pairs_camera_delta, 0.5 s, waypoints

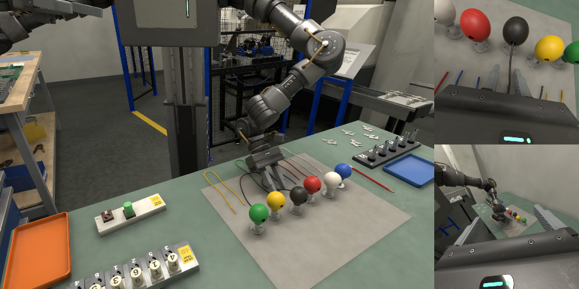R -306 -308 557, 98 22 -1, -10 40 -91, 110. L 186 132 747, 39 90 -19, -84 26 -48, 30. Camera 513, 0 -87 -49

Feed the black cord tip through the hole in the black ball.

R: position x=+0 y=+0 z=+0 | L: position x=-2 y=+1 z=+3 rotation rx=+0.0 ry=-0.2 rz=-0.2 grip=-30
